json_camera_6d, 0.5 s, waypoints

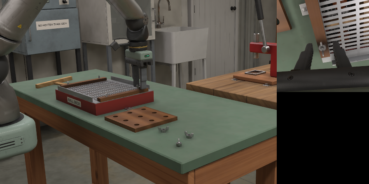R 5 -27 1356, 5 97 24, -50 -18 85, 38. Base. Camera 369, -5 -97 -24
{"arm": {"position": [0.005, -0.027, 1.356], "rotation": [-0.865, 0.158, -0.476, -0.499, -0.185, 0.847], "gripper": 0.038}, "base": [0.000, 0.000, 0.000]}

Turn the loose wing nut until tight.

{"arm": {"position": [0.005, -0.027, 1.356], "rotation": [-0.868, 0.157, -0.470, -0.494, -0.186, 0.850], "gripper": 0.000}, "base": [0.000, 0.000, 0.000]}
